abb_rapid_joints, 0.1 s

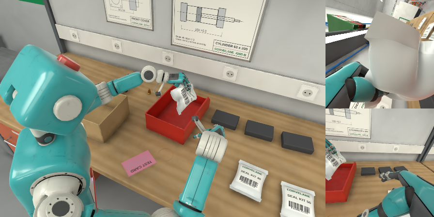R joints 70 21 -44 84 -112 66 -129, 435 21 279, -13 70 -71, 98 18 0, 63, tips 10 -8 81, 16 69 82, 4 70 83, -6 27 43, -14 26 39. L joints 48 57 -26 82 87 -35 -36, 478 268 260, 64 -11 -76, -65 43 -62, 0, tips 5 -23 83, 13 -29 82, 6 -35 86, -8 -29 81, -17 -30 72. Torso joints 467. Camera 175 -374 777, 22 72 -66, 95 -30 -1
T_ROB_R: MoveAbsJ [69.7,20.8,-43.8,83.7,-112.1,66.5,-129.0], vmax, fine, tool0;
T_ROB_R: g_MoveTo 63.4;
T_ROB_R: Set_thumb [9.9,-7.5,81.3];
T_ROB_R: Set_index [15.7,69.3,82.2];
T_ROB_R: Set_middle [4.3,69.9,83.0];
T_ROB_R: Set_ring [-6.2,26.7,43.5];
T_ROB_R: Set_little [-14.3,26.1,39.4];
T_ROB_L: MoveAbsJ [47.9,56.7,-26.0,81.6,87.0,-34.9,-36.0], vmax, fine, tool0;
T_ROB_L: g_MoveTo 0.0;
T_ROB_L: Set_thumb [5.0,-23.5,82.6];
T_ROB_L: Set_index [13.2,-29.3,81.5];
T_ROB_L: Set_middle [5.8,-35.0,85.7];
T_ROB_L: Set_ring [-8.4,-28.8,80.9];
T_ROB_L: Set_little [-17.5,-29.7,72.3];
Set_torso [467.2];

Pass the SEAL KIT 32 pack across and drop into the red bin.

T_ROB_R: MoveAbsJ [69.7,20.8,-43.9,83.5,-112.1,66.4,-129.1], vmax, fine, tool0;
T_ROB_R: g_MoveTo 62.9;
T_ROB_R: Set_thumb [10.0,-8.0,81.5];
T_ROB_R: Set_index [15.6,69.5,82.5];
T_ROB_R: Set_middle [4.3,70.3,83.3];
T_ROB_R: Set_little [-14.1,26.2,39.4];
T_ROB_L: MoveAbsJ [51.6,57.9,-26.5,74.0,88.6,-41.2,-46.9], vmax, fine, tool0;
T_ROB_L: g_MoveTo 0.3;
T_ROB_L: Set_thumb [11.9,-43.2,75.5];
T_ROB_L: Set_index [12.7,-21.4,77.7];
T_ROB_L: Set_middle [3.3,-25.0,79.9];
T_ROB_L: Set_ring [-8.2,-28.1,80.6];
